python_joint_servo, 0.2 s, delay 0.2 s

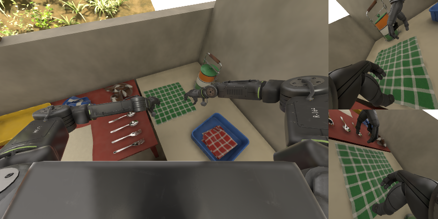R joints 80 42 -122 84 102 -14 -22, 538 -175 881, 0 0 -100, 61 79 0, 46, tips 13 10 105, 20 69 105, 5 69 105, -8 33 55, -18 33 50. L joints 52 38 -89 104 22 -48 56, 485 57 889, 5 -3 -100, -86 50 -6, 46, tips 13 -10 104, 20 -68 105, 5 -69 105, -8 -34 55, -18 -33 50. Torso joints 842. Base. Head 0 60. Camera 121 -1 1495, 50 0 -87, 0 -100 0
right.servo_j([1.395, 0.738, -2.127, 1.464, 1.782, -0.252, -0.380])
right.gripper.move(0.046)
right.move_thumb(0.013, 0.010, 0.105)
right.move_index(0.020, 0.069, 0.105)
right.move_middle(0.005, 0.069, 0.105)
right.move_ring(-0.008, 0.033, 0.055)
right.move_little(-0.018, 0.033, 0.050)
left.servo_j([0.914, 0.665, -1.546, 1.812, 0.384, -0.842, 0.975])
left.gripper.move(0.046)
left.move_thumb(0.013, -0.010, 0.104)
left.move_index(0.020, -0.068, 0.105)
left.move_middle(0.005, -0.069, 0.105)
left.move_ring(-0.008, -0.034, 0.055)
left.move_little(-0.018, -0.033, 0.050)
torso.move(0.842)
base.move(0.000, 0.000, 0.000)
head.move(0.000, 1.046)

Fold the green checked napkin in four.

right.servo_j([1.151, 0.779, -1.820, 1.325, 2.035, -0.460, -0.971])
right.move_index(0.020, 0.068, 0.105)
right.move_middle(0.005, 0.068, 0.105)
right.move_ring(-0.008, 0.034, 0.055)
right.move_little(-0.017, 0.033, 0.051)
left.servo_j([0.790, 0.608, -1.537, 1.844, 0.232, -0.982, 1.114])
left.move_middle(0.005, -0.068, 0.105)
left.move_little(-0.017, -0.033, 0.050)
head.move(0.002, 1.046)
